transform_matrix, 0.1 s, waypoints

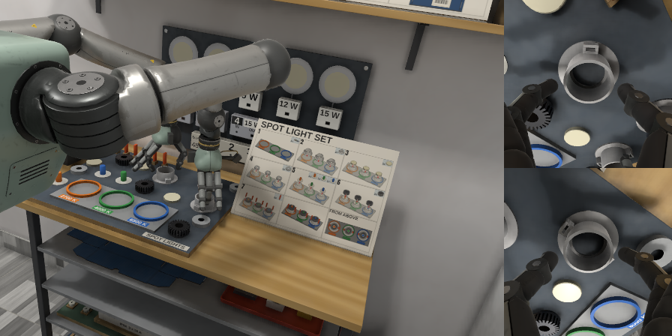R 546 -224 61, 0 -1 -100, -81 -58 1, 66, tips 0 -43 145, 23 103 129, 0 41 146, -23 103 129. L 631 -37 61, 0 0 -100, 71 -70 0, 65, tips 0 42 145, 23 -101 130, 0 -41 146, -23 -101 130. Base. Camera -389 -651 626, 87 27 -41, 35 -93 13
right matrix: 0.580 -0.815 -0.002 0.546 -0.815 -0.580 -0.007 -0.224 0.005 0.006 -1.000 0.061; gripper: 0.066; thumb: 0.000 -0.043 0.145; index: 0.023 0.103 0.129; middle: 0.000 0.041 0.146; ring: -0.023 0.103 0.129
left matrix: 0.705 0.710 -0.002 0.631 0.710 -0.705 -0.002 -0.037 -0.003 0.001 -1.000 0.061; gripper: 0.065; thumb: 0.000 0.042 0.145; index: 0.023 -0.101 0.130; middle: 0.000 -0.041 0.146; ring: -0.023 -0.101 0.130
base: 0.000 0.000 0.000

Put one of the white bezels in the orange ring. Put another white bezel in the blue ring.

right matrix: 0.570 -0.822 0.000 0.546 -0.822 -0.570 -0.011 -0.224 0.009 0.006 -1.000 0.051; thumb: 0.000 -0.043 0.144
left matrix: 0.697 0.717 0.001 0.632 0.717 -0.697 -0.004 -0.036 -0.002 0.003 -1.000 0.051; gripper: 0.066; thumb: 0.000 0.043 0.145; index: 0.023 -0.103 0.129; middle: 0.000 -0.041 0.147; ring: -0.023 -0.103 0.129
